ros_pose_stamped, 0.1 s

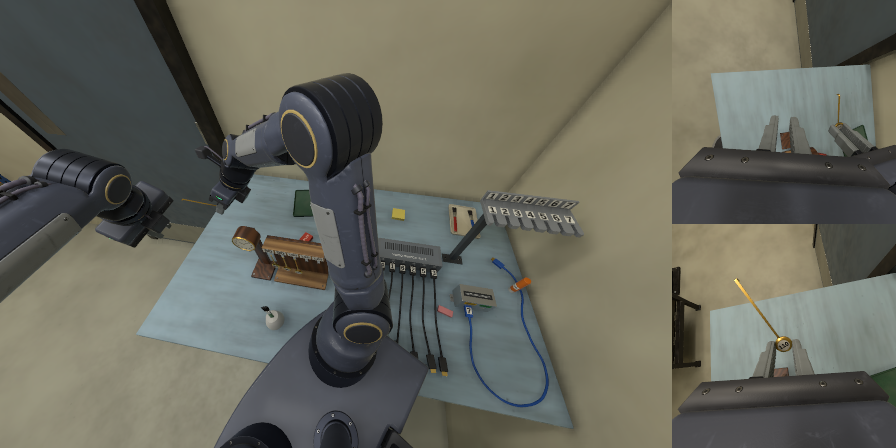R 536 -204 254, 46 30 -84, 40 -91 -10, 23. L 510 -53 331, 40 -7 -91, 26 -95 19, 16. Base. Head -53 53. Camera 18 -59 741, 37 -48 -80, -79 -61 0
right_pose: {position: {x: 0.5364, y: -0.2041, z: 0.2544}, orientation: {x: -0.941, y: -0.185, z: -0.264, w: 0.106}}
right_gripper: {position: 0.0233}
left_pose: {position: {x: 0.5103, y: -0.0531, z: 0.3307}, orientation: {x: 0.967, y: 0.148, z: 0.197, w: 0.068}}
left_gripper: {position: 0.0157}
base: {forward: 0.0000, left: 0.0000, turn_left: 0.000}
head: {pan: -0.917, tilt: 0.924}

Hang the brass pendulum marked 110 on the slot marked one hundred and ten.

right_pose: {position: {x: 0.5239, y: -0.1564, z: 0.2681}, orientation: {x: -0.944, y: -0.112, z: -0.289, w: 0.116}}
right_gripper: {position: 0.0002}
left_pose: {position: {x: 0.5441, y: -0.0629, z: 0.3473}, orientation: {x: 0.961, y: 0.221, z: 0.160, w: 0.041}}
head: {pan: -0.915, tilt: 0.923}
